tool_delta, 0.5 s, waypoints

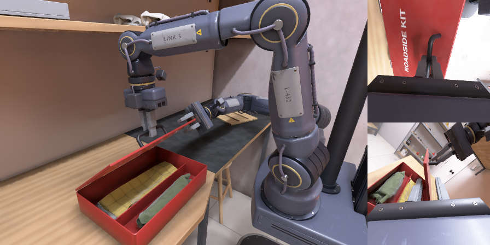R 9 273 646, -57 0 -82, -53 -76 37, 28. L -87 242 520, 12 99 -8, 82 -14 -56, 10. Base. Camera 471, 1 38 93, 100 -2 0

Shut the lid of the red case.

R500501449500500499508 L500500500500500500498 B500500500
